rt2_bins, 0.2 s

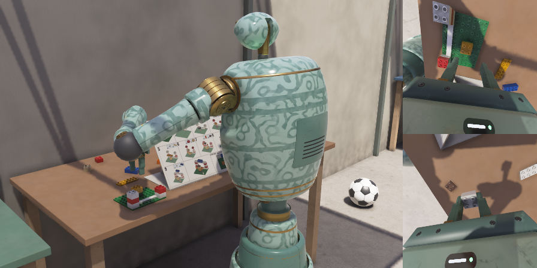R 412 -336 123, 0 0 -100, 100 -7 0, 31. L 421 321 112, 0 1 -100, 100 3 0, 51. Base. Camera -875 1151 692, 71 -64 -28, -67 -74 -1

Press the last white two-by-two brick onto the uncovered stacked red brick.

0 107 157 132 129 128 131 205 128 128 128 128 128 128 138 128 128 128
